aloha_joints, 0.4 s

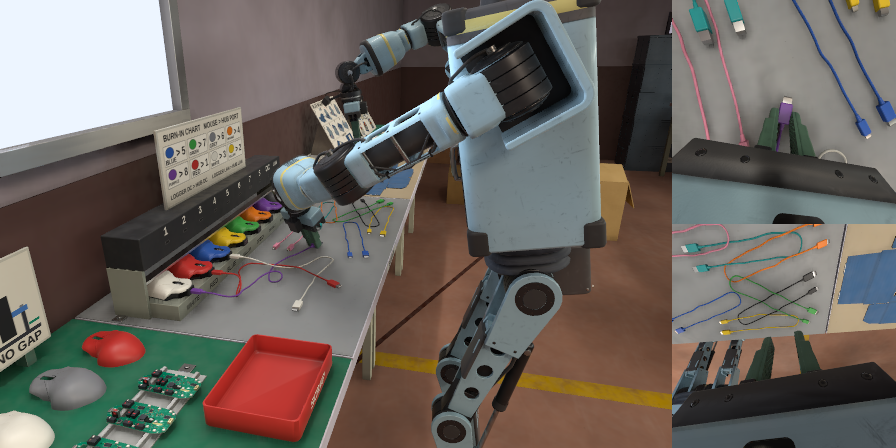R joints -36 122 25 99 -68 71 -166, 403 -443 242, -15 -2 -99, 16 -99 0, 30. L joints 67 -5 -80 46 81 -66 -71, 455 -102 15, -18 -38 -91, -90 43 0, 16. Torso joints 506. Base. Camera 83 1078 526, 24 -91 -35, -97 -25 -1
[1.175, -0.086, -1.398, 0.808, 1.419, -1.160, -1.242, 0.15, -0.625, 2.138, 0.439, 1.731, -1.179, 1.241, -2.904, 0.27, 0.506, 0.000, 0.000, 0.000]

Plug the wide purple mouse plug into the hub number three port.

[1.207, -0.054, -1.431, 0.881, 1.451, -1.163, -1.184, 0.00, -0.627, 2.139, 0.439, 1.731, -1.179, 1.240, -2.903, 0.27, 0.506, 0.000, 0.000, 0.000]
